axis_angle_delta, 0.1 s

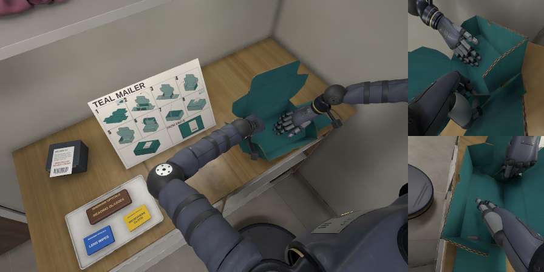R 468 -272 18, -7 -27 -96, 34 90 -27, 30, tips 55 104 75, 27 143 97, 3 154 101, -18 145 98, -40 122 85. L 538 -54 37, 39 1 -92, -4 100 -1, 0, tips 18 -37 106, 19 -51 108, 7 -46 60, -10 -43 56, -22 -42 51. Base. Camera 146 311 870, 47 -19 -86, -39 -92 -1

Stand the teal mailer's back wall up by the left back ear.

right position: -0.2 -0.9 -1.6; rotation: -0.79 0.60 -0.08 6.3; gripper: 1.5; thumb: 0.0 0.0 0.0; index: 0.0 0.0 0.0; middle: -0.1 -2.9 2.3; ring: 0.0 0.0 0.0; little: 0.0 0.0 0.0
left position: -0.3 0.5 -1.6; rotation: 0.18 0.48 0.86 2.9; thumb: 0.3 -2.1 -1.4; index: 0.5 2.0 -1.6; middle: 0.0 0.1 0.2; ring: 0.0 0.0 0.0; little: 0.0 0.0 0.0
base: 0.0 0.0 0.0
